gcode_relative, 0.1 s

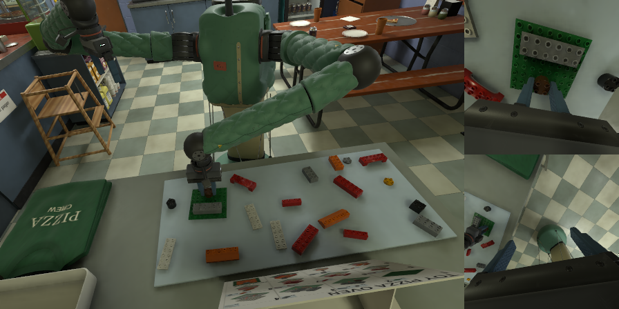R 576 -324 385, 0 0 -100, -52 -85 0, 110. L 756 31 36, 0 0 -100, 21 -98 0, 30. Base. Camera 1290 278 715, -72 -20 -66, -20 98 -8

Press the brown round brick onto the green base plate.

T2 G91 G1 X0.4 Y0.2 Z-1.0 A0.0 B0.0 C0.0 S0.3
